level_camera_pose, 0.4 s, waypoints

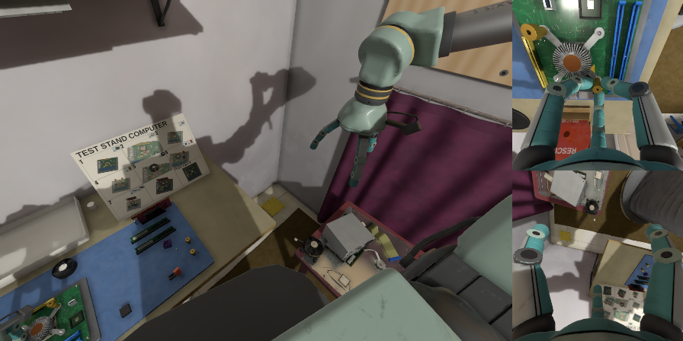R 220 330 375, 0 100 0, -90 0 -43, 142, tips 0 -82 147, 71 41 147, -71 41 147. L -535 612 22, 0 100 0, 95 0 -30, 15, tips 0 14 146, 13 -10 146, -15 -6 146. Base. Camera 1476, 0 71 70, 100 0 0
R555583344500600500410500457142t500500500i500500500m500500500 L366653256500600500595500470015t500500500i500500500m500500500 B500500500

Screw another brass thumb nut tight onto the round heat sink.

L366646255500600500595500470020t500504500i503499501m499498500
